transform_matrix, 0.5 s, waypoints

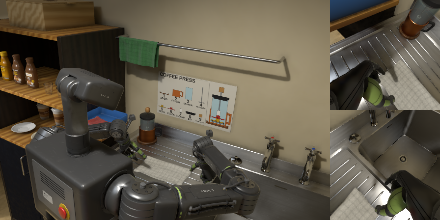R 565 -83 72, 10 62 -78, 46 -72 -52, 42, tips 15 8 125, 15 86 125, 6 43 75, -10 40 66, -21 39 60. L 477 202 72, 44 -57 -69, -13 -80 58, 42, tips 15 -8 124, 15 -86 126, 7 -43 74, -10 -40 66, -22 -39 59. Base. Camera -361 -606 832, 72 57 -40, 64 -77 4
right matrix: 0.884 0.457 0.102 0.565 0.303 -0.724 0.619 -0.083 0.357 -0.517 -0.778 0.072; gripper: 0.042; thumb: 0.015 0.008 0.125; index: 0.015 0.086 0.125; middle: 0.006 0.043 0.075; ring: -0.010 0.040 0.066; little: -0.021 0.039 0.060
left matrix: 0.890 -0.126 0.438 0.477 0.167 -0.804 -0.571 0.202 0.424 0.581 -0.694 0.072; gripper: 0.042; thumb: 0.015 -0.008 0.124; index: 0.015 -0.086 0.126; middle: 0.007 -0.043 0.074; ring: -0.010 -0.040 0.066; little: -0.022 -0.039 0.059
base: 0.000 0.000 0.000

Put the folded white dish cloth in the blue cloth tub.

right matrix: 0.867 0.459 0.193 0.554 0.282 -0.772 0.569 -0.069 0.410 -0.439 -0.799 0.082; thumb: 0.015 0.007 0.125; ring: -0.010 0.041 0.066
left matrix: 0.826 -0.506 0.249 0.494 -0.362 -0.815 -0.453 0.191 0.432 0.284 -0.856 0.088; gripper: 0.043; thumb: 0.015 -0.007 0.124; index: 0.015 -0.087 0.126; little: -0.021 -0.039 0.059
